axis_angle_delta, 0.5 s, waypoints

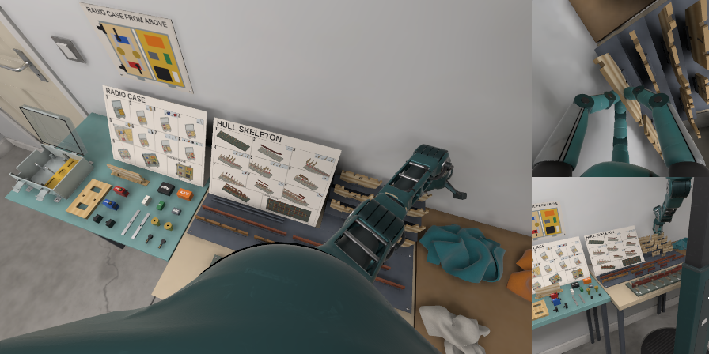R 566 -394 938, 15 -2 -99, -34 94 -7, 2, tips 0 -7 151, 12 7 153, -6 3 152. Base. Camera 98 11 1642, 52 9 -85, 16 -99 0

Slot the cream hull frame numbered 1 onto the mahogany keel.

position: 0.1 -0.1 1.3; rotation: -0.27 -0.96 0.02 0.1; gripper: 0.2; thumb: 0.0 1.2 -0.7; index: -2.1 -1.2 -1.3; middle: 1.7 -1.0 -1.2
base: 0.0 0.0 0.0
